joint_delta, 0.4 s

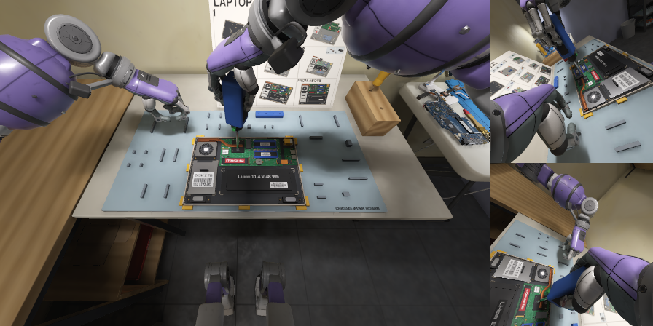R joints 119 34 -72 120 75 -72 19, 460 21 194, 12 -5 -99, 42 91 1, 36, tips 16 20 124, 21 70 125, 5 71 126, -12 68 122. L joints 91 55 -54 95 100 -75 -49, 518 200 79, 0 0 -100, -17 99 0, 4, tips 17 -33 107, 18 -61 108, 7 -43 74, -10 -40 66. Torso joints 318. Base. Head 0 60. Camera 182 0 422, 50 0 -87, 0 -100 0

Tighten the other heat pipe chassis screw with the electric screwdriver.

R497501498502496502500485t502543483i500475491m500485494r500493498 L500500500500500500500501t500500500i500500500m500500500r500500500 B500500500 E500500
